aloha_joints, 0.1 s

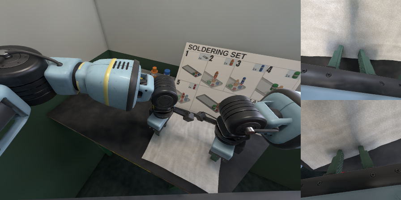R joints 111 56 -88 139 -94 99 32, 326 -239 15, -11 -14 -98, 78 -63 0, 36. L joints 128 6 -103 99 95 -75 145, 423 -51 14, -2 -3 -100, -80 60 0, 36. Torso joints 334. Base. Camera 214 -2 431, 66 -2 -75, -3 -100 0
[2.226, 0.101, -1.804, 1.726, 1.656, -1.300, 2.533, 0.33, 1.933, 0.975, -1.540, 2.426, -1.649, 1.724, 0.565, 0.33, 0.334, 0.000, 0.000, 0.000]

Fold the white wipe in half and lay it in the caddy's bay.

[2.218, 0.101, -1.808, 1.716, 1.664, -1.305, 2.518, 0.33, 1.926, 0.969, -1.546, 2.422, -1.651, 1.720, 0.566, 0.33, 0.333, 0.000, 0.000, 0.000]
